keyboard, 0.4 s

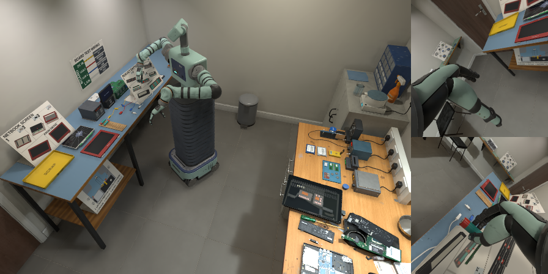R -594 1210 1972, 0 100 -1, -33 -1 -95, 14, tips 12 26 105, 20 52 106, 6 53 105. L -328 1067 1264, 0 100 0, 78 0 62, 81, tips 13 10 103, 18 -89 104, 3 -89 105. Base. Camera 1413, -1 70 72, 100 2 0

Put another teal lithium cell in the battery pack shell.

R> d1 w2 x14 L> d1 r1 w2 B -67 -40 -6.5
